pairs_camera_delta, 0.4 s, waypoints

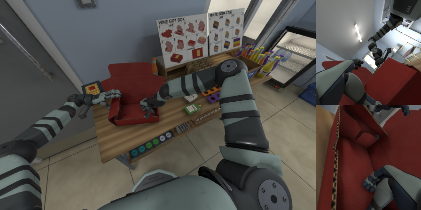R -80 35 677, -3 60 80, -74 -55 39, 52, tips -10 -21 93, 17 43 104, 4 43 104, -10 46 102. L -231 -9 585, 77 31 56, -63 53 57, 81, tips 12 31 89, 17 -110 90, 4 -110 91, -11 -111 88. Base. Camera 1367, 0 -62 -78

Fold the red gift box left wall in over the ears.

R: position x=+4 y=+10 z=+11 rotation rx=-1.2 ry=+0.9 rz=-1.4 grip=+10 thumb thumb_x=+0 thumb_y=-1 thumb_z=-1 index index_x=+3 index_y=+19 index_z=+4 middle middle_x=+0 middle_y=+2 middle_z=+2 ring ring_x=+0 ring_y=+1 ring_z=+0 | L: position x=+15 y=-5 z=-1 rotation rx=-0.1 ry=+1.9 rz=-1.6 thumb thumb_x=+0 thumb_y=+0 thumb_z=+0 index index_x=+1 index_y=-1 index_z=+1 middle middle_x=+0 middle_y=+0 middle_z=+0 ring ring_x=+0 ring_y=+0 ring_z=+1 | base forward=+0 left=+0 turn_left=+0.1
